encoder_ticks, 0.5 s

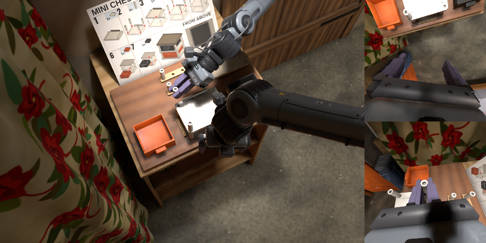R joints 4 40 -21 109 -10 -44 -131, 587 -286 924, 84 5 -54, 6 -100 0, 15. L joints 107 -3 -126 71 -52 29 -125, 560 -40 996, 1 -13 -99, -91 41 -7, 94. Torso joints 614. Base. Camera 739 232 1887, -12 -39 -91, -90 43 -7
2095,2505,1814,3290,1940,1542,558,15,3268,2015,620,2852,1457,2375,625,94,614,0,0,2048

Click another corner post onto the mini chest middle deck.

2105,2487,1774,3253,1983,1568,522,0,3268,2016,620,2852,1457,2374,625,94,615,0,0,2048
